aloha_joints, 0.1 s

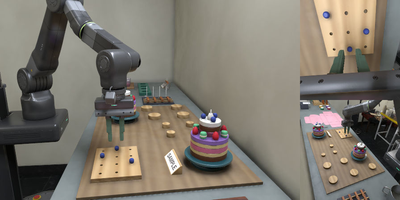R joints 46 49 68 0 64 -135, 422 -473 70, 0 0 -100, -100 2 0, 24. Torso joints 449. Base. Camera 423 -1140 357, 15 96 -25, 99 -16 0
[0.807, 0.853, 1.180, -0.001, 1.109, -2.352, 0.21, 0.449, 0.000, 0.000, 0.000]

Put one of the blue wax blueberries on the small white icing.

[0.805, 0.885, 1.192, -0.001, 1.066, -2.350, 0.21, 0.449, 0.000, 0.000, 0.000]
